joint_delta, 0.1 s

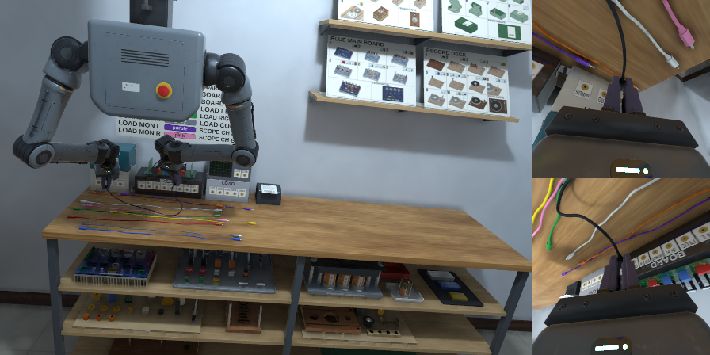R joints 23 20 -79 100 33 -94 73, 382 -51 925, 37 -22 -90, 50 87 -1, 10. L joints -10 24 -25 102 10 -68 48, 416 267 872, 38 18 -91, -43 90 0, 10. Torso joints 605. Base. Camera -1291 -240 1549, 94 -12 -32, -9 -99 11

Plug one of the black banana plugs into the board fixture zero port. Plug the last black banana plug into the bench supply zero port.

R492447511456462537452490 L483484563503400531462490 B500500500
